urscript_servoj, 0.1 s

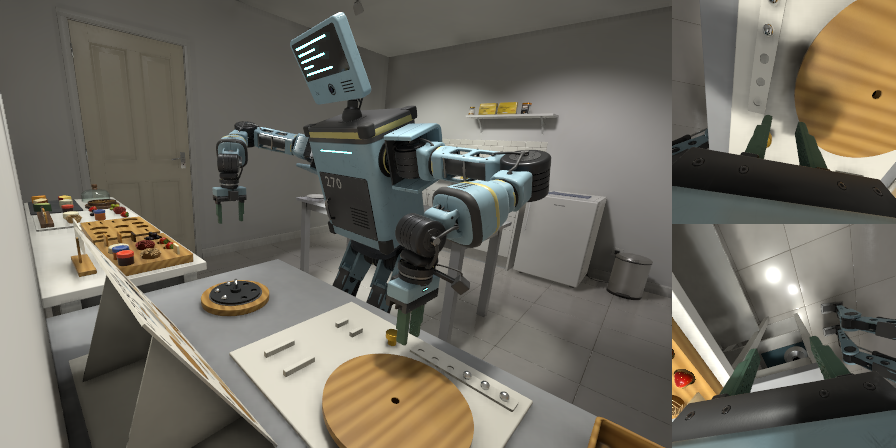R joints 129 57 -124 120 -89 69 150, 412 -281 937, 0 0 -100, -100 -1 0, 70. L joints 89 89 -90 104 85 -70 -70, 362 535 872, 0 0 -100, 100 7 0, 34. Torso joints 461. Base. Camera 845 875 1237, -62 -75 -25, -78 62 5
servoj([2.2586, 0.9863, -2.1695, 2.0939, -1.5562, 1.2123, 2.6107]) # right
rq_move(93) # right
servoj([1.5490, 1.5552, -1.5655, 1.8134, 1.4763, -1.2280, -1.2222]) # left
rq_move(177) # left
set_torso([0.461])
set_base([0.000, 0.000, 0.0000])

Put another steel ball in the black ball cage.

servoj([1.5146, 1.6346, -1.5653, 1.7402, 1.5260, -1.1846, -1.3812]) # left
rq_move(176) # left
